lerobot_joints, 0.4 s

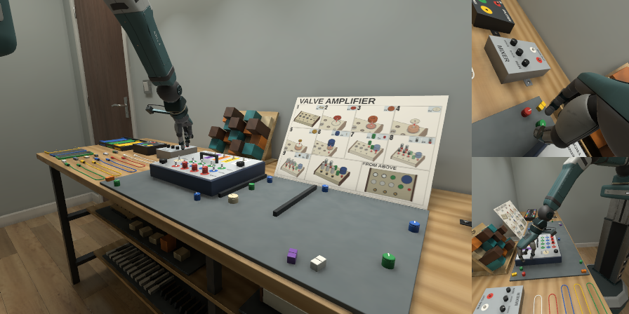R joints 0 76 64 0 0, 773 13 89, 4 0 -100, 100 0 4, 12, tips 15 27 125, 15 66 125, 6 44 74. Torso joints 818. Base. Camera -104 -406 266, 94 23 -23, 24 -97 -1
{"j1.pos": 0.2, "j2.pos": 76.5, "j3.pos": 64.3, "j4.pos": 0.0, "j5.pos": 0.0, "grip.pos": 13, "thumb_x.pos": 15.4, "thumb_y.pos": 27.4, "thumb_z.pos": 124.5, "index_x.pos": 15.2, "index_y.pos": 66.1, "index_z.pos": 125.2, "middle_x.pos": 6.1, "middle_y.pos": 43.6, "middle_z.pos": 74.4, "t1.pos": 818.0, "forward.pos": 0.0, "left.pos": 0.0, "turn_left.pos": 0.0}

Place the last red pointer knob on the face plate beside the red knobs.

{"j1.pos": -1.1, "j2.pos": 86.7, "j3.pos": 46.2, "j4.pos": 8.0, "j5.pos": 0.2, "grip.pos": 13, "thumb_x.pos": 15.4, "thumb_y.pos": 28.0, "thumb_z.pos": 124.4, "index_x.pos": 14.8, "index_y.pos": 66.4, "index_z.pos": 125.8, "middle_x.pos": 6.1, "middle_y.pos": 43.6, "middle_z.pos": 74.0, "t1.pos": 818.1, "forward.pos": 0.0, "left.pos": 0.0, "turn_left.pos": 0.0}
